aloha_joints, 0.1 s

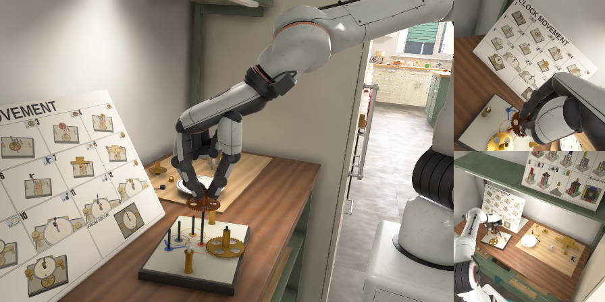R joints -49 -4 112 -43 50 35, 474 382 135, 1 -2 -100, 96 28 0, 3, tips 22 53 177, 33 76 178, 9 80 178, -14 58 88, -31 57 80. Torso joints 392. Camera 186 929 390, 40 -87 -29, -90 -44 7
[-0.847, -0.074, 1.950, -0.745, 0.879, 0.619, 0.02, 0.022, 0.053, 0.177, 0.033, 0.076, 0.178, 0.009, 0.080, 0.178, -0.014, 0.058, 0.088, -0.031, 0.057, 0.080, 0.392]

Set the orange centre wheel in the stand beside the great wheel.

[-0.845, -0.069, 1.964, -0.747, 0.857, 0.637, 0.00, 0.021, 0.057, 0.175, 0.033, 0.074, 0.177, 0.009, 0.077, 0.177, -0.014, 0.058, 0.088, -0.030, 0.057, 0.080, 0.392]
